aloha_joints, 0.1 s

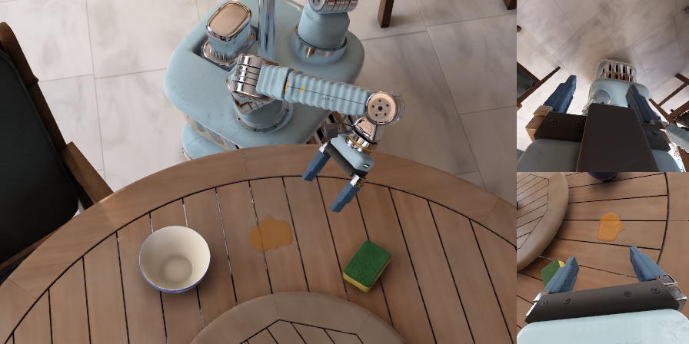R joints 33 16 49 71 -80 115 -68, 441 -482 89, -18 -71 -68, -90 39 -18, 94. L joints -34 13 -13 58 -18 115 15, 425 203 129, 0 0 -100, 0 -100 0, 94. Torso joints 171. Camera 844 -1316 1686, -29 43 -86, 82 57 0
[-0.593, 0.227, -0.220, 1.020, -0.306, 2.011, 0.259, 1.00, 0.577, 0.284, 0.849, 1.245, -1.398, 2.002, -1.193, 1.00, 0.171]

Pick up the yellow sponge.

[-0.592, 0.229, -0.220, 1.016, -0.305, 2.014, 0.258, 1.00, 0.372, 0.377, 0.658, 1.187, -1.534, 1.916, -1.368, 1.00, 0.171]
